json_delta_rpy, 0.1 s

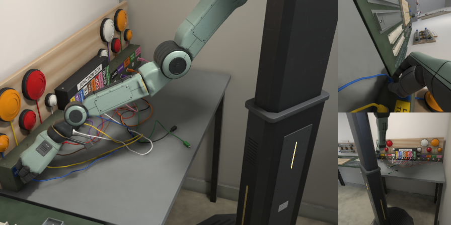R 247 740 52, 51 38 -77, -60 80 0, 0, tips 21 44 148, 22 70 149, 8 54 76, -13 51 68. Base. Camera -789 863 880, 71 -45 -54, -54 -84 -1

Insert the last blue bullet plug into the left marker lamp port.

{"arm": {"position": {"x": 0.6, "y": 0.7, "z": -0.1}}}
